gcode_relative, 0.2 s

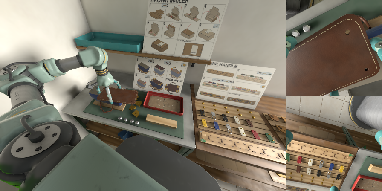R 329 -348 1117, 0 0 -100, 0 100 0, 142, tips 0 -82 147, 71 41 147, -71 41 147. L 355 439 974, 0 0 -100, -36 93 0, 134, tips 0 73 148, 66 -38 147, -65 -38 147. Base. Camera 93 41 1402, 60 35 -72, 50 -86 0

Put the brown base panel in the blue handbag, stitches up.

T2 G91 G1 X-7.3 Y25.0 Z0.7 A0.0 B0.2 C-1.3 S118.3
